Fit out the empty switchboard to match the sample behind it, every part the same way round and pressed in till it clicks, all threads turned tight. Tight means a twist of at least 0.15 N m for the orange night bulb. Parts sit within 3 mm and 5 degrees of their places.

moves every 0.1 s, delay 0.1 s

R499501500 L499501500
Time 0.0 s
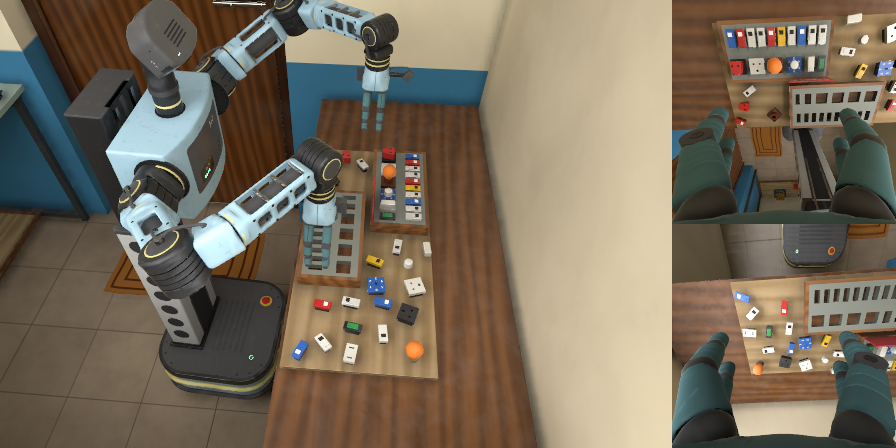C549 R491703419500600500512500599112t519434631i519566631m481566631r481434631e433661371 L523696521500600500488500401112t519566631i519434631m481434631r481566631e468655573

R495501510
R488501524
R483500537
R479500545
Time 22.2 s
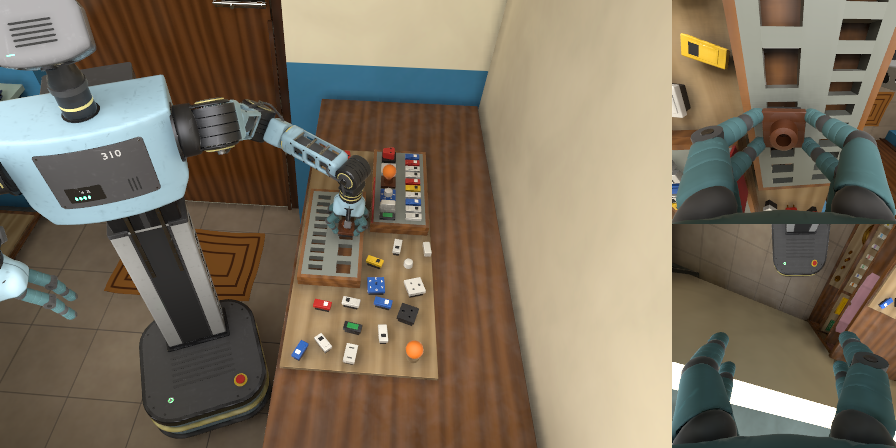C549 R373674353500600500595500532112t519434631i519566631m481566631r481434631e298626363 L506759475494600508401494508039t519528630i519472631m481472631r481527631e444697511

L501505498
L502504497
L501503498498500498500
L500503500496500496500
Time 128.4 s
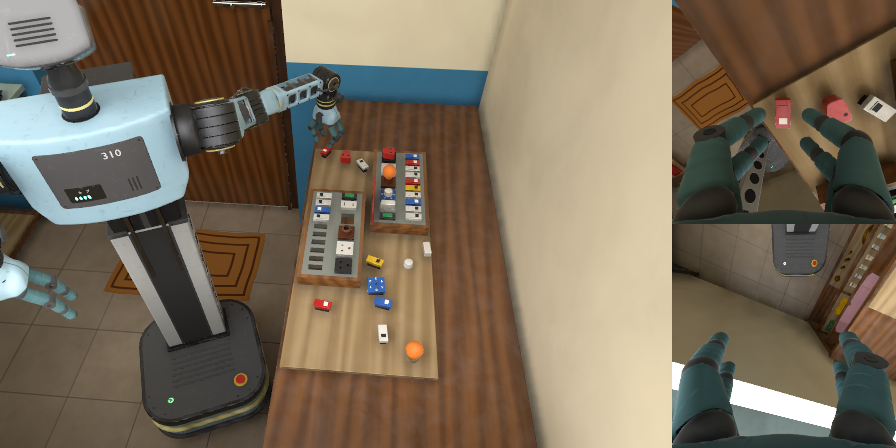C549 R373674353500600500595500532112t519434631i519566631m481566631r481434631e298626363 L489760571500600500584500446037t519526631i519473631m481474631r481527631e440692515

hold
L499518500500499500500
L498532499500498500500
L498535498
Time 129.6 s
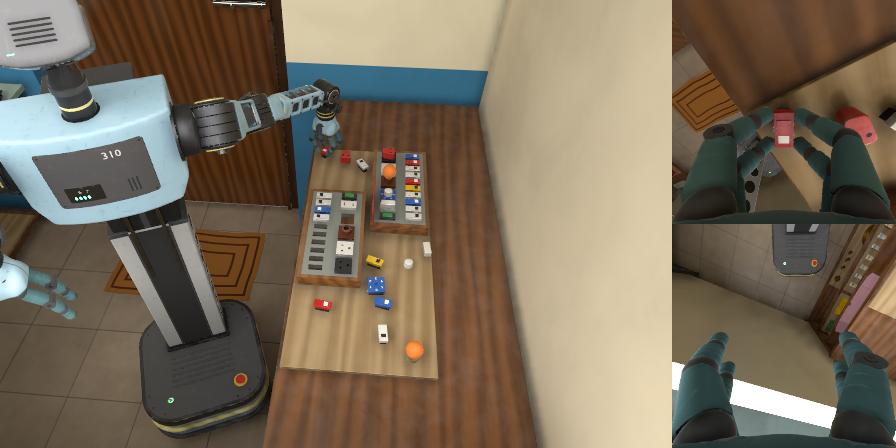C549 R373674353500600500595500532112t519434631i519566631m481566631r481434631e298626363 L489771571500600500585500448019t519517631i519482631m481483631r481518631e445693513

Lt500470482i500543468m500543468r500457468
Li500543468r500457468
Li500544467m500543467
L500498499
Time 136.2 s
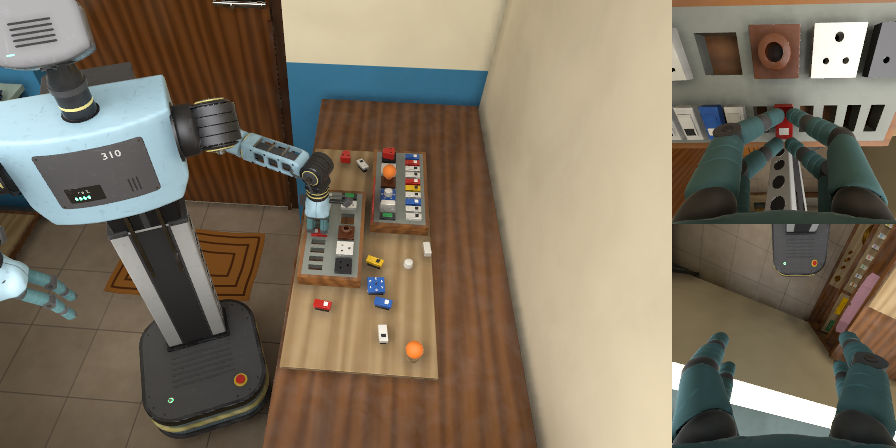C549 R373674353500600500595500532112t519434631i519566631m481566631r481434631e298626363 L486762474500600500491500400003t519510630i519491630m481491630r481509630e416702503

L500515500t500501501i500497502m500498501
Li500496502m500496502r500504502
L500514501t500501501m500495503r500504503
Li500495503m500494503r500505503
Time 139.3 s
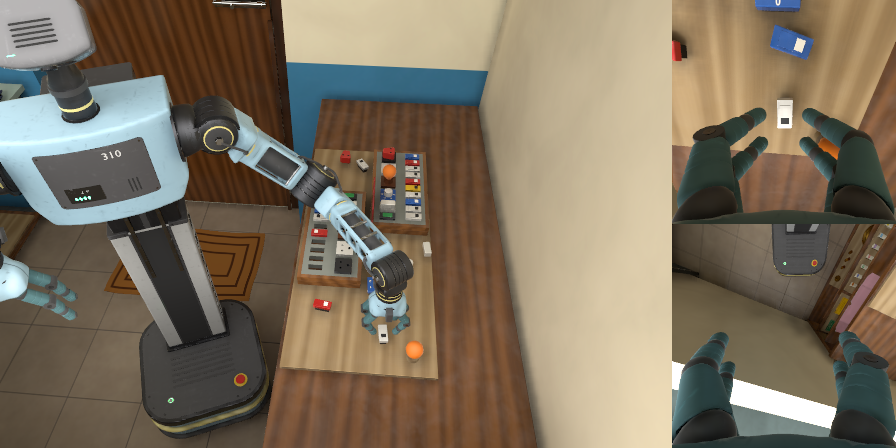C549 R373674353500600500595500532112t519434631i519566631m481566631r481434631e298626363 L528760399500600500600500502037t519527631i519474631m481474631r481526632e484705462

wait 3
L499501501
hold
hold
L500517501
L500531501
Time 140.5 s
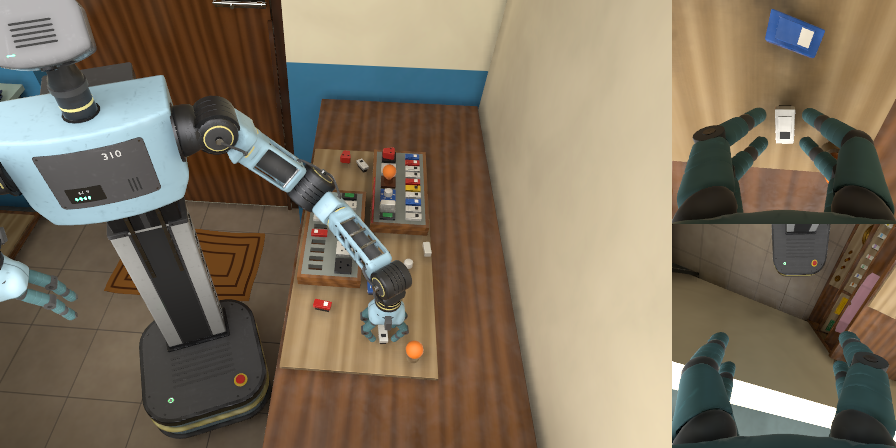C549 R374674353500600500595500532112t519434631i519566631m481566631r481434631e298626363 L528770399500600500600500503037t519527631i519474631m481474631r481526632e483707460

Lt500489500i500512500m500512499r500488499
L499501501t500489500m500511500r500489500
Lt500496499i500507498m500507498r500493498
Lt500487494i500521490m500522490r500478490
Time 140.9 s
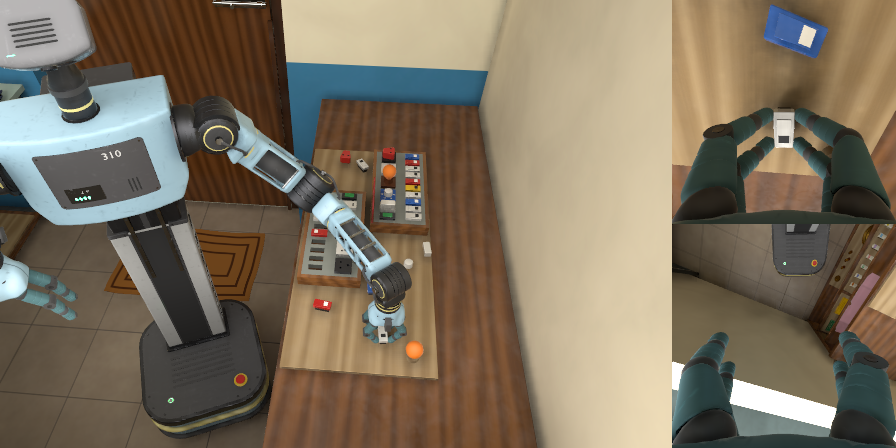C549 R373674353500600500595500532112t519434631i519566631m481566631r481434631e298626363 L528771399500600500600500503019t519518631i519482631m481482631r481518631e483707460

Lt500476487i500537477m500537477r500462476
Lt500470483i500542469m500543468r500456467
Lm500543468
Lt500472484i500542469
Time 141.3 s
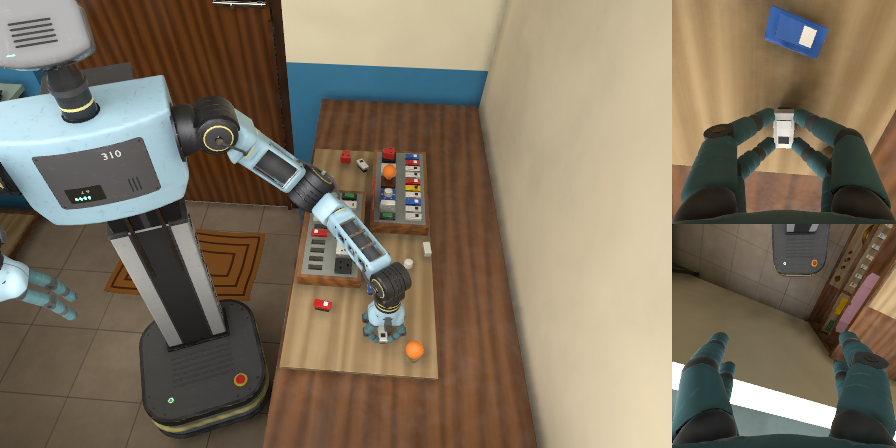C549 R373674353500600500595500532112t519434631i519566631m481566631r481434631e298626363 L528771399500600500600500503015t519516629i519484630m481484630r481515630e483707460

L499498501500501500500
L498486504500503500500
L495473509500506500500
L486463523499516501500e501492534
L477460539499527502500e498489551
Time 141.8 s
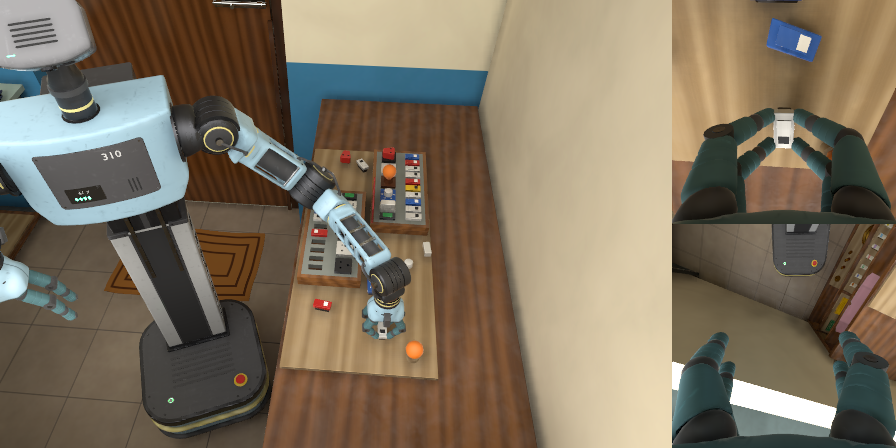C549 R374674353500600500595500532112t519434631i519566631m481566631r481434631e298626363 L527764401500600500600500497015t519516629i519484630m481484630r481515630e483706465

L468468554499537503500e491487563
L464478564499545504500e485484568
L463488569500550505500e479481568
L465495572500553505500e474477565
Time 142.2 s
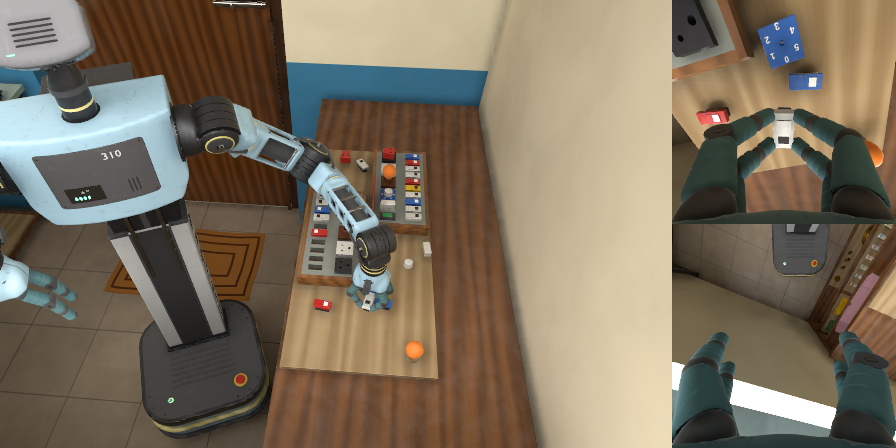C549 R373674353500600500595500532112t519434631i519566631m481566631r481434631e298626363 L516756419497600499589502455015t519515629i519484630m481484630r481515630e478702485

L467498574501554505500e471474561
L467500575502553505500e466473556
L464500574503551505500e456480549
L460500572503548504500e443488542
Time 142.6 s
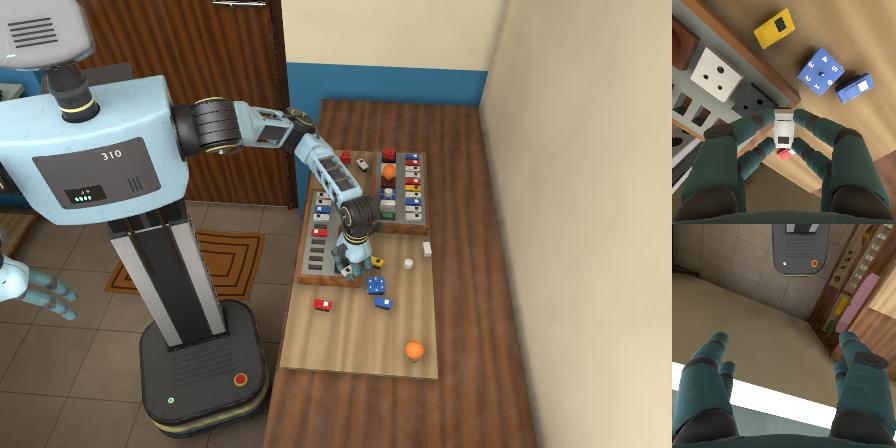C549 R373674353500600500595500532112t519434631i519566631m481566631r481434631e298626363 L507755439493600502556505417015t519515629i519484630m481484630r481515630e471696500

L455502568503546504500e429497534
L453505564503542503500e422501525
L457509552503535503500e430501516
L466511538503526502500t500473485m500543467e445501508
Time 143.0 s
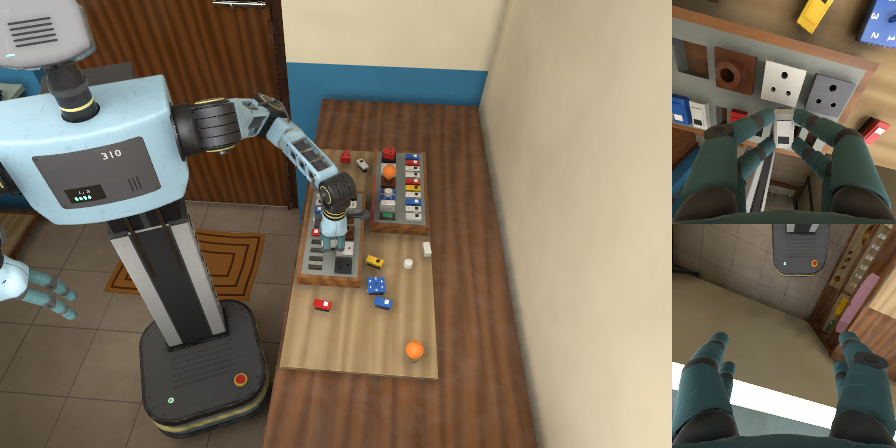C549 R373674353500600500595500532112t519434631i519566631m481566631r481434631e298626362 L493756459492599508511509401015t519515629i519484630m481484630r481515630e450694512

L478510522502516501500e466500503
L489507511e483501500
hold
L498502502501501501500
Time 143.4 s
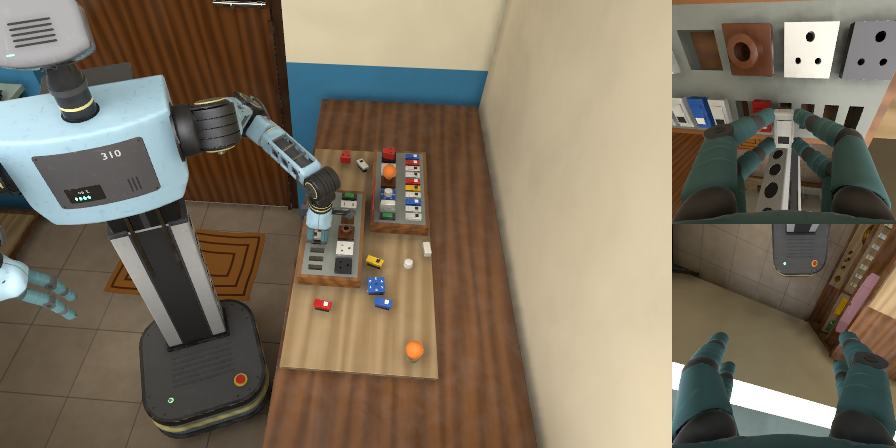C549 R373674353500600500595500532112t519434631i519566631m481566631r481434631e298626363 L486759466493599511493511401015t519516629i519484630m481484630r481515630e436694513

L499501501
hold
hold
hold
hold
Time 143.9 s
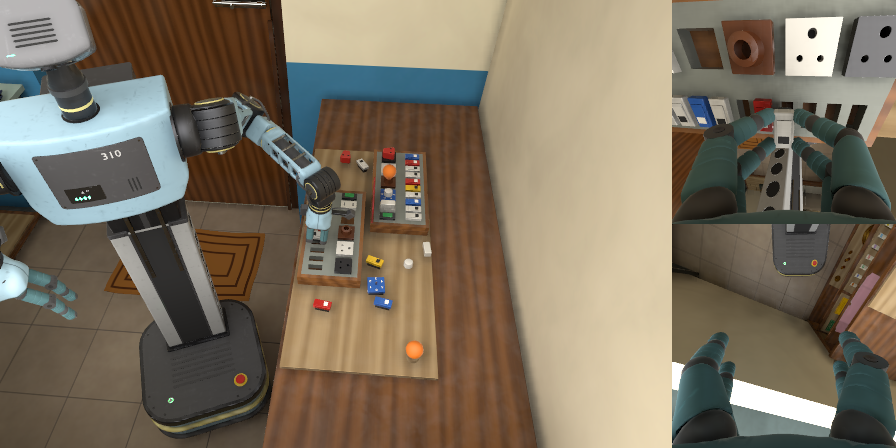C549 R373674353500600500595500532112t519434631i519566631m481566631r481434631e298626363 L486759467492599512492511401015t519516629i519484630m481484630r481515630e436694513

L500501500
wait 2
L501504500
L501507499
L501509499
L500508500500500499500
L501506499
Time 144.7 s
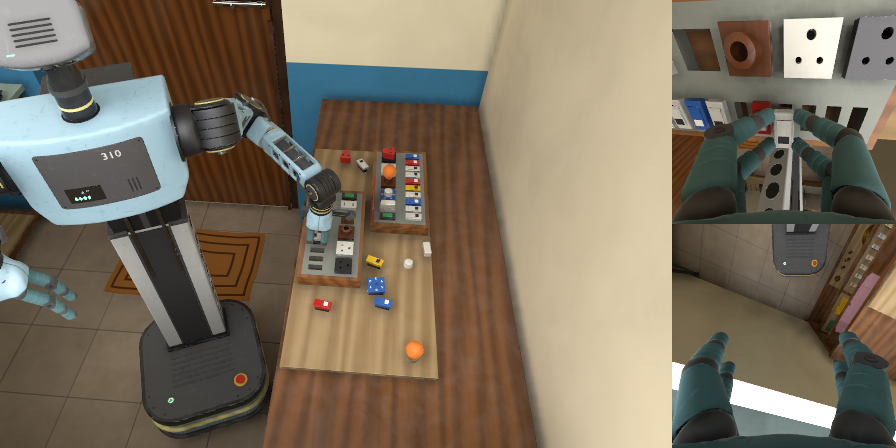C549 R373674353500600500595500532112t519434631i519566631m481566631r481434631e298626363 L486760466492599512492511401015t519516629i519484630m481484630r481515630e437695513

L502504498499500499500
L501503498496500498500e491503498
L500502500493500497500e481502498
L499503501491500495500e472502497
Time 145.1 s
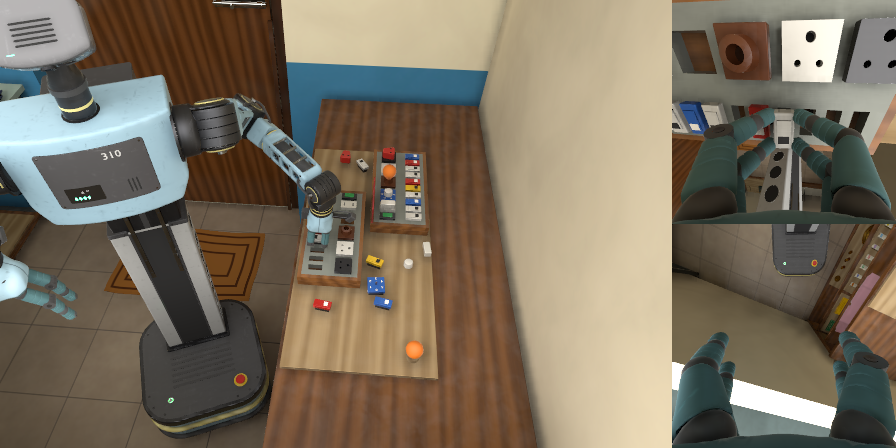C549 R373674353500600500595500532112t519434631i519566631m481566631r481434631e298626363 L486761466493599510492510401015t519515629i519484630m481484630r481515630e435695513

L499503502491500495500t500474486m500543466r500457467e469502496
L499503501493500496500e474504495
L499503501e481506494
Le489505495
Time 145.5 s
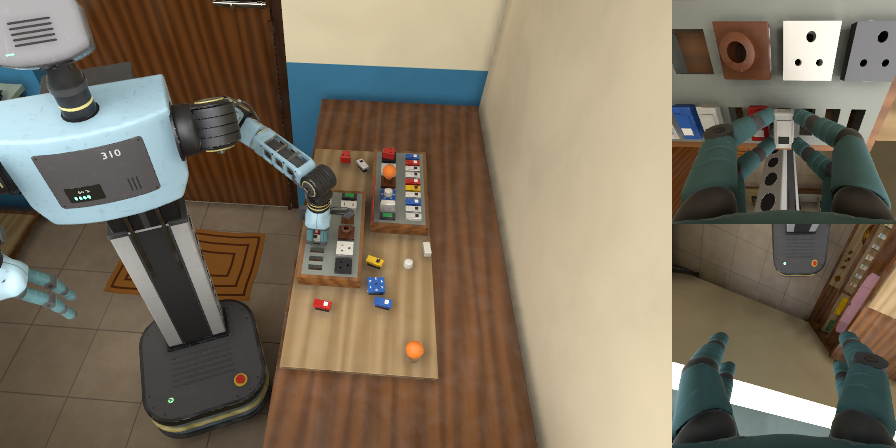C549 R373674353500600500595500532112t519434631i519566631m481566631r481434631e298626363 L486762467498600502493502400015t519515629i519484630m481484630r481515630e427696511

hold
hold
hold
Le497503497
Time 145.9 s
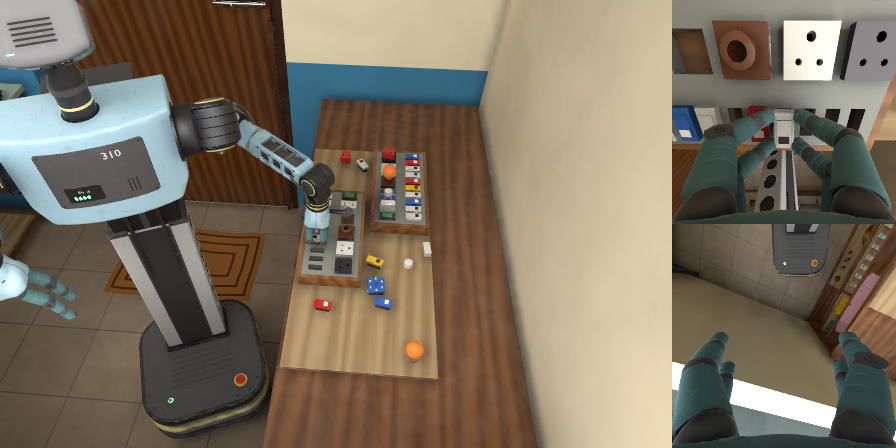C549 R373674353500600500595500532112t519434631i519566631m481566631r481434631e298626363 L486762467499600501493501400015t519516629i519484630m481484630r481515630e425697510

L500500500t500480490i500534479m500535477r500465477
Lt500493498i500513495m500513495r500487495e496505496
Lt500501500i500499500m500499500r500501500
Lt500503500i500497500m500497500r500503500
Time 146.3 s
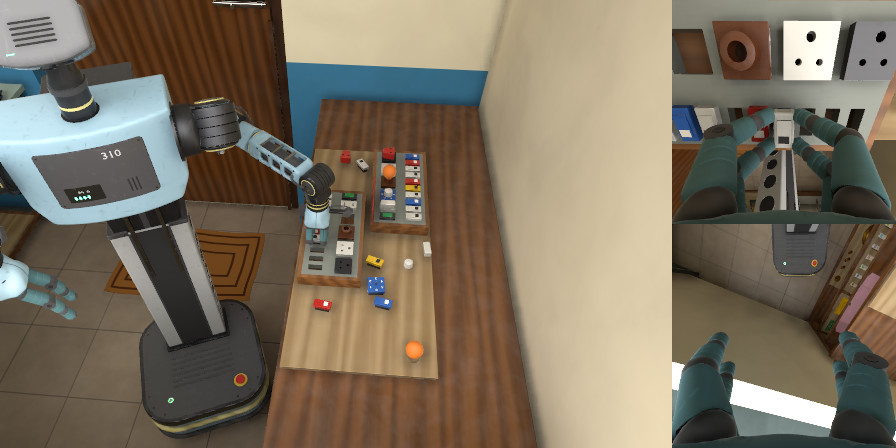C549 R373674353500600500595500532112t519434631i519566631m481566631r481434631e298626363 L486762467499600501493501400017t519517630i519483630m481483630r481517631e424698509

L500501500t500504500i500495500m500495500r500504500
Lt500507501i500492501m500492501r500508500
Lt500507501i500490501m500491501
Lt500504501i500489501m500491501r500505500
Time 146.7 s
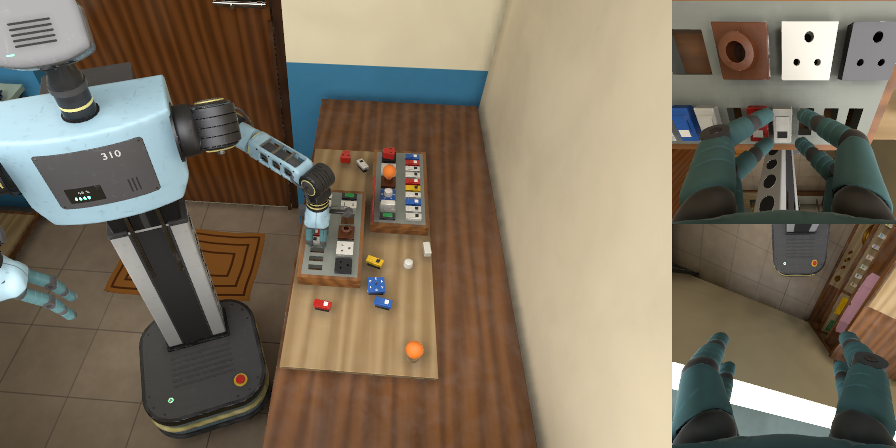C549 R373674353500600500595500532112t519434631i519566631m481566631r481434631e298626363 L486762466499600501492501400025t519522630i519481630m481480630r481522631e424698509

L500500502i500489501m500491501
L500494502500500499500i500490501m500490501
L500488503t500495500i500500502m500501501r500495500e493501498
L499489503499500499500t500489500i500509501m500510501r500489500
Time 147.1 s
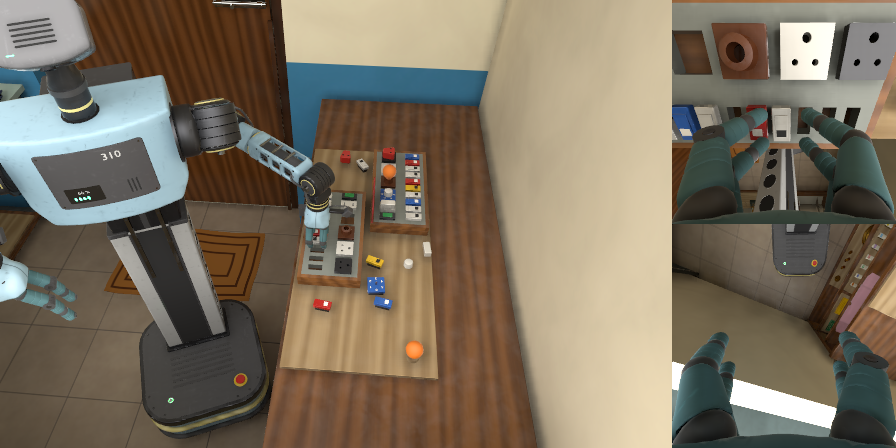C549 R373674353500600500595500532112t519434631i519566631m481566631r481434631e298626363 L486760467499600501492501400036t519524631i519472631m481473631r481525631e424698509

L499494501t500489500i500511500m500512500r500489500
Lt500491500i500513500m500512500r500489500
L500502500i500505500m500506500r500496500
Lt500497500i500505500m500505500r500496500
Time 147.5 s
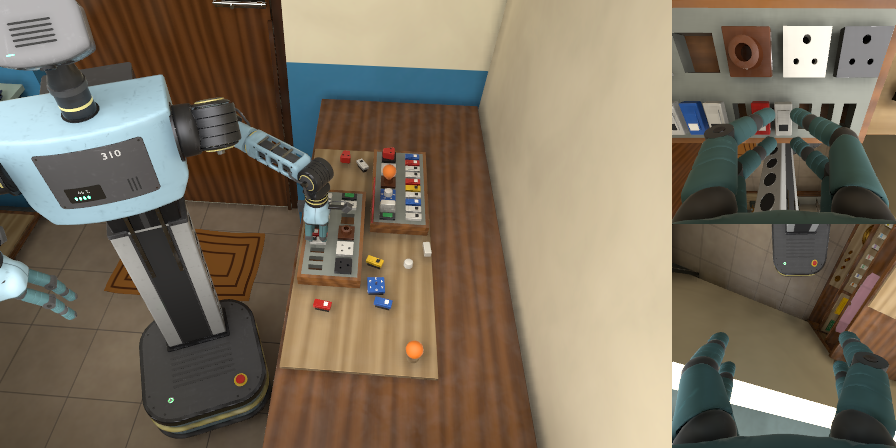C549 R373674353500600500595500532112t519434631i519566631m481566631r481434631e298626363 L486758467500600500492500400012t519513631i519485631m481485631r481514631e422698509

L500503500t500497499i500505498m500505498r500496498
L500503500t500491496i500515494m500514494r500486494
L500504500t500497499i500505498m500506498r500495498
L500511500t500494497i500510495m500511495r500490496
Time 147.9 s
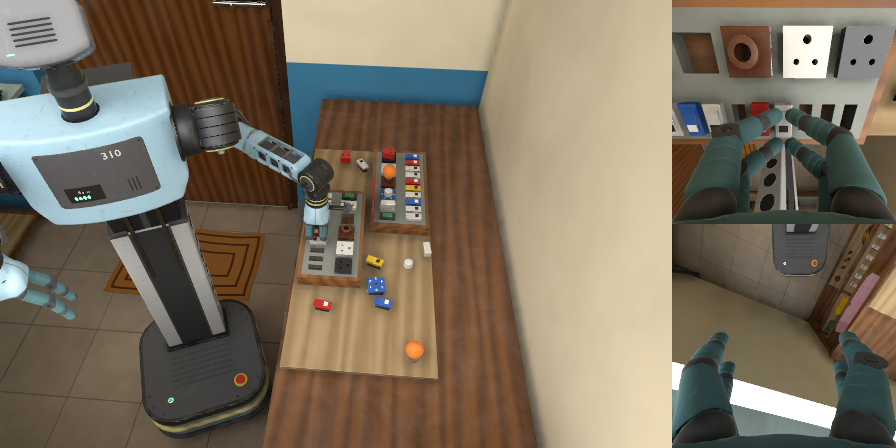C549 R373674353500600500595500532112t519434631i519566631m481566631r481434631e298626363 L486759467500600500492500400000t519507629i519494629m481494629r481507628e422699508

L500518500t500504502i500495502m500495502r500505502
L500520500r500504503
L500517501i500495503
Lt500504502i500494503m500494503
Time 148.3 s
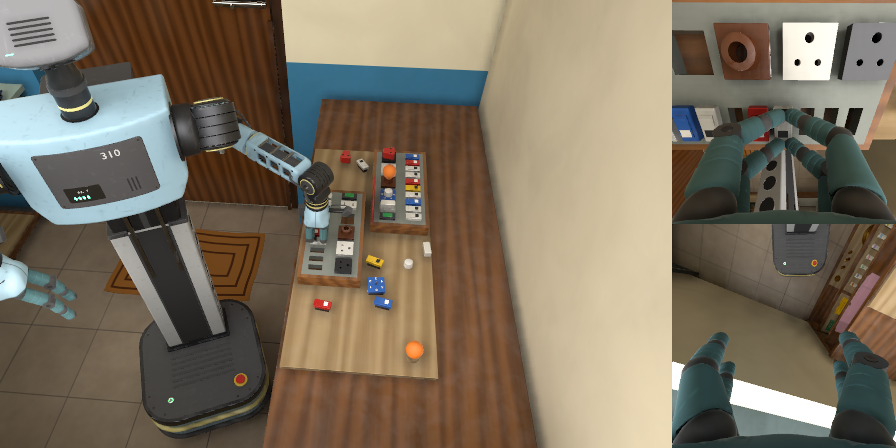C549 R373674353500600500595500532112t519434631i519566631m481566631r481434631e298626363 L486762467500600500492500400000t519508630i519494628m481494628r481509630e422699508

L499515501i500493504m500493504r500503501
Lt500504502i500492505m500492505r500503502
Li500491505m500491505
Lt500505502i500490505r500504502
Lt500505502i500489506m500489506
L500513501t500510502i500483506m500483506r500509502
